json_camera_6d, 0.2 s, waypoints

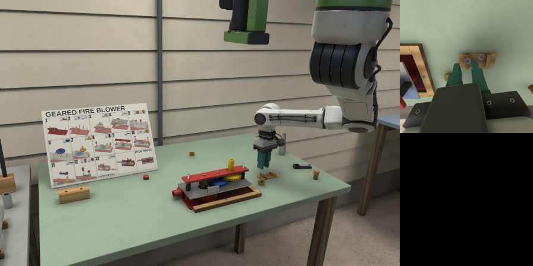R 266 133 1304, -4 94 33, 80 -17 58, 23. Base. Camera 609, 4 -94 -33
{"arm": {"position": [0.266, 0.133, 1.304], "rotation": [-0.602, -0.285, 0.746, 0.797, -0.167, 0.580], "gripper": 0.023}, "base": [0.000, 0.000, 0.000]}

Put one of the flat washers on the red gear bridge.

{"arm": {"position": [0.266, 0.146, 1.308], "rotation": [-0.567, -0.293, 0.770, 0.823, -0.163, 0.544], "gripper": 0.023}, "base": [0.000, 0.000, 0.000]}
